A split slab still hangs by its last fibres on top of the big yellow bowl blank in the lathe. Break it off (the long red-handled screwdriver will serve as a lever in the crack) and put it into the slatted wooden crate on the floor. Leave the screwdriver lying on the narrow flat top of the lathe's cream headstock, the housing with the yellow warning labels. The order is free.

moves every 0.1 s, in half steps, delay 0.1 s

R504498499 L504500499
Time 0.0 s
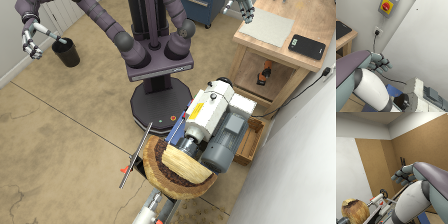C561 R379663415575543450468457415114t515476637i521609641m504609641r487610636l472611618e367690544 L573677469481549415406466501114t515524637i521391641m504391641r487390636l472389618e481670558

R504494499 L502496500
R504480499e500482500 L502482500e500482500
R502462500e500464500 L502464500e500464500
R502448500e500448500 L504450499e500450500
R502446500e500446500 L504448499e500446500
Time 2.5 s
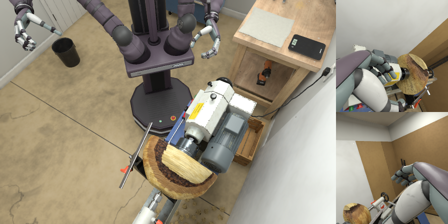C561 R379651415575543450468457416114t515476637i521609641m504609641r487610636l472611618e367679544 L521690427430535438431484570041t516485639i521431640m504426640r488426636l473423621e522653567

L382566482496530480500t499505500i500496500m500500501
L384570490496530478500t499510501i500493501m500498501
L383572496493530477500m500499500
L384574502493530475500
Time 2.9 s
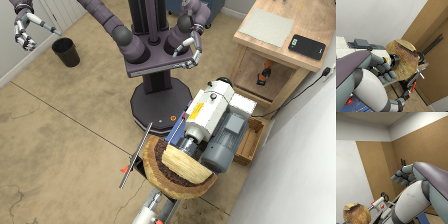C561 R379651415575543450468457416114t515476637i521609641m504609641r487610636l472611618e367679544 L500702425424543451443494582048t515489640i521427640m504426641r488426636l473423621e533651560

L386574510493530473500
L389576513493530473500
L389578517493530473500
L393584517492528471500
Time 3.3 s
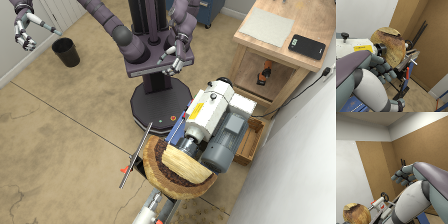C561 R379651415575543450468457416114t515476637i521609641m504609641r487610636l472611618e367679544 L480716428425554462459506591048t515489640i521426640m504427640r488426636l473423621e538648548

L397588514491524473500
L409592505493516477500
L424596494496508480500e554514304
L447606480503496483500e533530292
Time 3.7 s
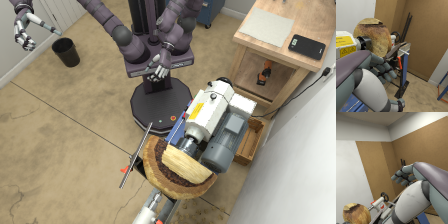C561 R379651415575543450468457416114t515476637i521609641m504609641r487610636l472611618e367679544 L464732429430563468471516594048t515489640i521426640m504427640r488426636l473423621e546647521

L470620469509486482500e503544292
L497628462513474483500
L519628460515466483500
L539624462515462481500
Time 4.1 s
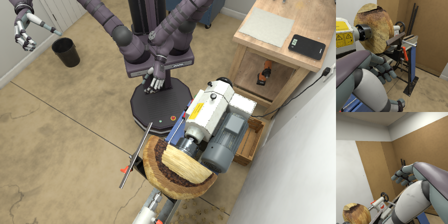C561 R379652414575543450468457416114t515476637i521609641m504609641r487610636l472611618e367679544 L461754423441572464461513591048t515489640i521426640m504427640r488426636l473423621e545655488

L553618467514460479500
L564614473514460479500
L572610480514460477500
L579602487512460475500e468566419
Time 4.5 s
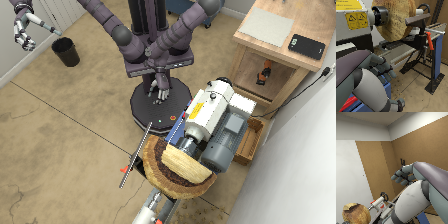C561 R379652414575543450468457416114t515476637i521609641m504609641r487610636l472611618e367679544 L472775417460582459442511581048t515489640i521426640m504427640r488426636l473423621e538666469

L584596492511460473500e470568426
L587588499509460472500e469566435
L590580503506462470500e468562441
L591572507506464468500e470560449
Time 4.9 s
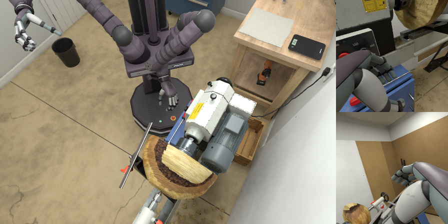C561 R379652414575543450468457415114t515476637i521609641m504609641r487610636l472611618e367679544 L488791416484589457427518566048t515489640i521426640m504427640r488426636l473423621e534677457

L587566508505468471500e475560454
R503498504 L573556508505472475500
L558542507502478479500
L538526505502486487500
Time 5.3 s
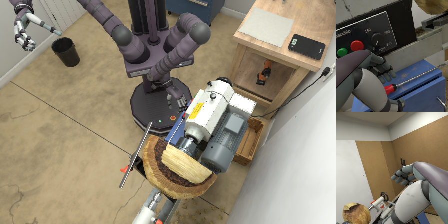C561 R379652414575543450468457415114t515476637i521609641m504609641r487610636l472611618e367679544 L503802417505591459420529553048t515489640i521426640m504427640r488426636l473423621e530686450

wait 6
L502498502
hold
hold
L522510506494502503500
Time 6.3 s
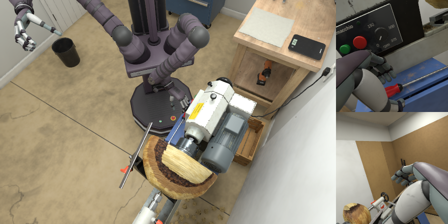C561 R379652414575543450468457415114t515476637i521609641m504609641r487610636l472611618e367679544 L505803417509591460419531551048t515489640i521426640m504427640r488426636l473423621e529688449

L538524509489504506500
L556536514485506509500
L556538514483508509500
L549538513487506509500
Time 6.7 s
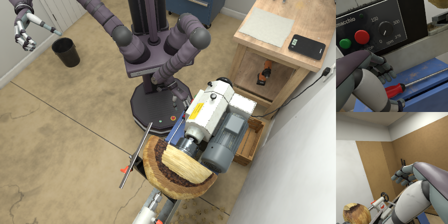C561 R379651415575543450468457415114t515476637i521609641m504609641r487610636l472611618e367679544 L511808418505589454420531551048t515489640i521426640m504427640r488426636l473423621e533691448

L538536509491504506500
L529534505
L523532504
L517522503
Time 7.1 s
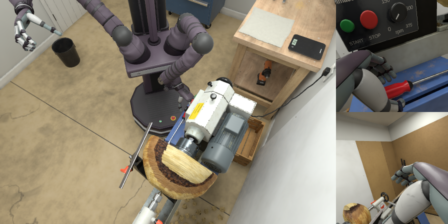C561 R379652414575543450468457415114t515476637i521609641m504609641r487610636l472611618e367679544 L518814419501586449420531551048t515489640i521426640m504427640r488426636l473423621e535697445

hold
L504502501
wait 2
Lt500495500i500505500m500505500r500505500l500505500
hold
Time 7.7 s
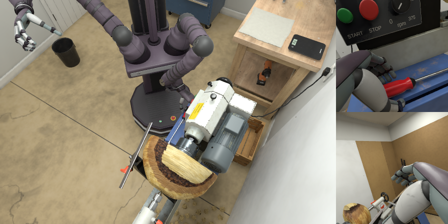C561 R379652414575543450468457415114t515476637i521609641m504609641r487610636l472611618e367679544 L519816419501586449420531551048t515489640i521427640m504427640r488426636l473424621e535698445

Lt500495500i500505500m500505500r500505500l500505500
Lt500496500i500505500m500505500r500505500l500505500
Li500505500m500505500r500505500l500505500
Lt500496500i500505500m500505500r500505500l500505500
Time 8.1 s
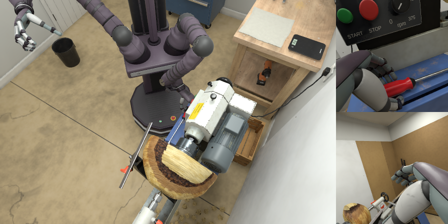C561 R379652414575543450468457415114t515476637i521609641m504609641r487610636l472611618e367679544 L519816419501586449420531551034t515483640i521434641m504434641r488433636l473431621e535698445

Lt500496500i500505500m500505500r500505500l500505500
Lt500496500i500505500m500500499r500505500l500505500
Lt500500499i500505500m500499500r500505500l500505500
Lt500493499i500503499m500503500r500505500l500505500
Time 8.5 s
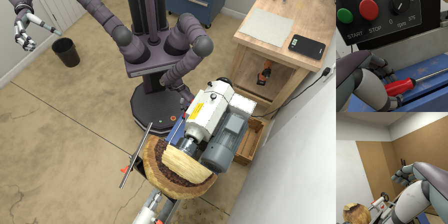C561 R379652414575543450468457415114t515476637i521609641m504609641r487610636l472611618e367679544 L519816419501586449420531551027t515480640i521439641m504437640r488440636l473437621e535698445

Lt502478494i499510496m500507498
Lt503464488i499517492m500511496
Lt504460485i499519491m500510495
Lt503460486i498520492m501511496r500502500l500503499
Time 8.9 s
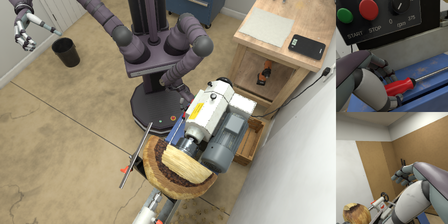C561 R379652415575543450468457415114t515476637i521609641m504609641r487610636l472611618e367679544 L519816419501586449420531551022t516477639i521441640m504440640r487443636l473441621e535698445

Lt503462486i498521491r501506497
Lr501507497
Lt502463486i499522491m500512495
hold
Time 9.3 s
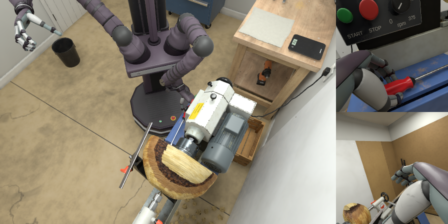C561 R379652414575543450468457415114t515476637i521609641m504609641r487610636l472611618e367679544 L519816419501586449420531551022t517477639i522440640m504440640r488445636l473442620e535698445

hold
Le490496500
Le455484500
Le427472504
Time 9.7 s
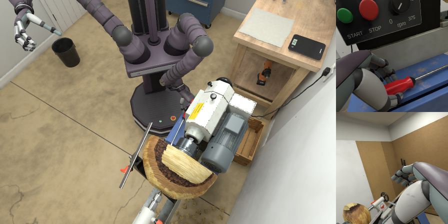C561 R379652414575543450468457415114t515476637i521609641m504609641r487610636l472611618e367679544 L519816419501586449420531551022t517477639i522440640m504440640r488445636l473443620e533698445

L500498502t500462486r500504498e408468508
Le402470511
Le401474513
Le397478518
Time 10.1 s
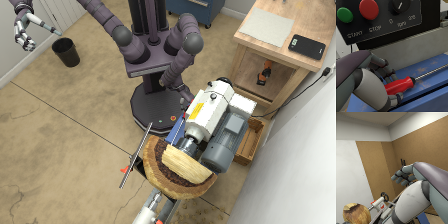C561 R379652414575543450468457415114t515476637i521609641m504609641r487610636l472611618e367679544 L519816419500586449420531551022t517477639i522440640m504440640r487445636l473443620e516692446

Le396482522
Le395486526
Le396492530
Le395498535
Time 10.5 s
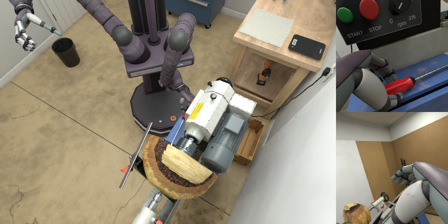C561 R379652414575543450468457415114t515476637i521609641m504609641r487610636l472611618e367679544 L519816419500586449420531551022t517477639i522440640m504440640r487445636l473443620e499690450

Lt499462486l501501500e395502538
Le396508542
Le397514546
Le398520552
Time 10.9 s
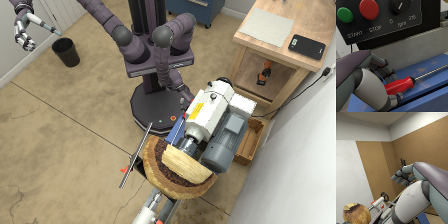C561 R379652415575543450468457415114t515476637i521609641m504609641r487610636l472611618e367679544 L519816419500586449420531551022t517477639i522440640m504440640r487445636l473442620e481691457

Rt500509502i500489500m500489500r500489500l501493503 L496488503e413510554
Rt500511502i500488500m500488500r500488500l501490503 L488470502e445480553
Rt500512501i500489500m500488500r500488500l500489501 L470446502500496500500
Rt500513500i500488500m500488500r500488500l500489500 L447428498500486500500
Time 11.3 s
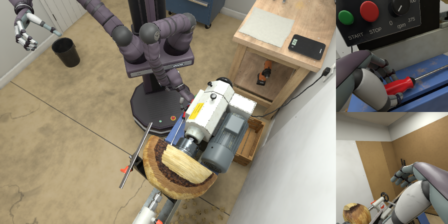C561 R379652415575543450468457415098t515485639i521598641m504599641r487599636l473602621e367679544 L518813419501586449420531551022t516477639i522440640m504440640r487446635l473442621e470689466

Rt500513500i500488500m500488500r500488500l500490499 L421414493500484500500t499463486i497523490r501503499
Rt500512500i500488500m500488500r500488500l500489500 L404412486498488502500
Rt500505500i500499500m500498500r500494500 L399412481495502507500
Rt500509500i500495499m500498499r500495500l500494500 L399412473492518510500t506464487m501512495l499501500
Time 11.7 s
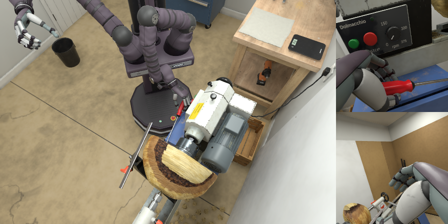C561 R379651415575543450468457415068t515501639i521584641m504584641r488584636l473588621e367679544 L504799418504586448416531545020t509475639i521440640m504440640r488446635l474443620e472673480

Rt500502500i500496500m500496500r500497500l500497500 L406410467488532511500
Rt500502500i500495500r500496500l500497500 L411408462486538513500t512468488m501512494r500501500l499501500
Ri500497500m500495500r500498500l500498500 L419404459482538514500t513468488i498524489
Rt500511499i500493499 L426398455481536516500
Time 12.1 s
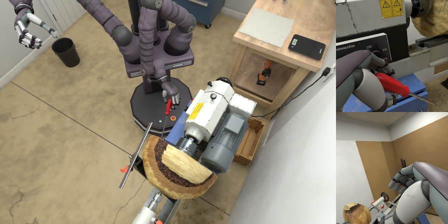C561 R379651415575543450468457415060t515505640i521580641m504580641r488580636l473583621e367679544 L487784411489582444423529557017t507472638i522440641m504441640r488449634l472444620e478662490

Rt500501500i500499500 L438394453478536514500t513468488i497525489r500499501l500499500
Rt500508500i500495500m500497500 L450388451476534515500e554456536
Rt500495500i500503500m500500501 L462384448476530515500e557460532
Ri500502500m500501500 L473382444476528515500t511467487i498526488m500509496r500498500l500501500e564464526
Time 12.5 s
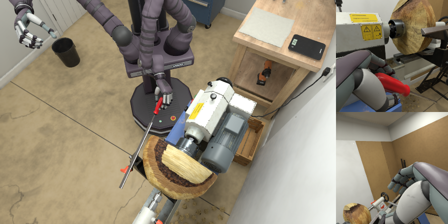C561 R379651415575543450468457415050t515511640i521575640m504577640r488579636l473582621e367679544 L475765403470573439434530569018t511473638i521439641m504443639r488448635l472444620e488654496

R510494490499502504500t500494500 L487380443476526515500
R525486469494504513500 L503378442474524513500m501507497r499500500
R546476440488508523500 L518376444474522511500t507467487i497528487r500503499l500499500
R563472417483510530500 L532378443475520509500
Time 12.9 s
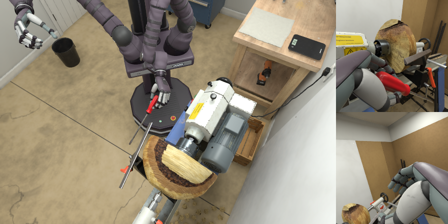C561 R381650411572546448469454417058t515506639i521578640m504579640r488579636l473582621e369676541 L472743393455561435442535574017t515473639i522438641m504444639r488447635l472445620e502649500

R577470404480512534500 L543380447477518507500m500506498r500499500
R584474398479510537500 L554382451478516504500
R590480397477508537500 L567386455480514502500
R592488399476506535500 L578392461484514499500r500501500l500501500
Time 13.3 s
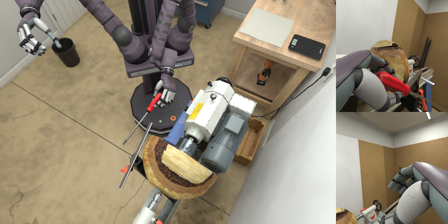C561 R392646394559553439475439424058t515506639i521578640m504579640r488579636l473582621e375665531 L478722383446551434449543575017t515473639i522438641m504444639r488447635l472444620e517646503

R595494402476506533500 L589396467487514498500
R600500405476504533500 L601402472491512496500
R603508409477502531500 L610412481495510493500
R603516411477500529500 L618422487498506490500i497528486m500505497r500498500l500499500
